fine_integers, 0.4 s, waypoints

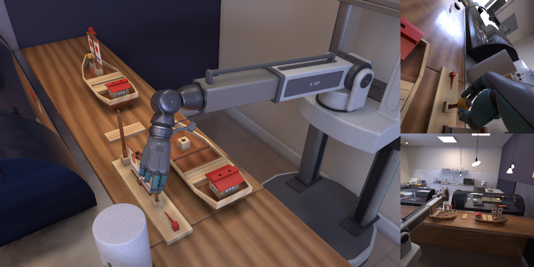R 849 -7 94, 22 -13 -97, 54 84 1, 20, tips 15 30 122, 25 64 123, 6 65 123, -8 29 70, -17 30 60. Base. Camera 1161 624 787, -47 -65 -60, -81 59 0
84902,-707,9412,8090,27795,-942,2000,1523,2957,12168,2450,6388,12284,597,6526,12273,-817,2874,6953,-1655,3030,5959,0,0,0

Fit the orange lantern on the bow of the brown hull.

83459,-2501,17853,9864,27191,-1364,526,1689,4146,11774,2310,5647,12111,588,5961,12073,-810,2817,6449,-1675,3084,5716,-1,2,1
